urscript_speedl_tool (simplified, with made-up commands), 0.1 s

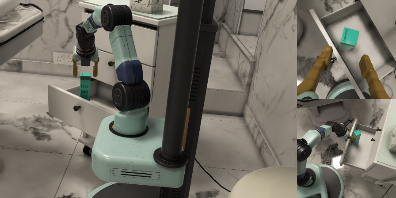R -201 466 1258, -9 86 51, 99 0 17, 58. Camera 1026, 4 41 91, 100 -9 0

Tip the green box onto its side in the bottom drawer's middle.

speedl(in_tool([0.003, 0.002, 0.146, 0.01, -0.07, 0.00]), a=5)
rq_move(107)
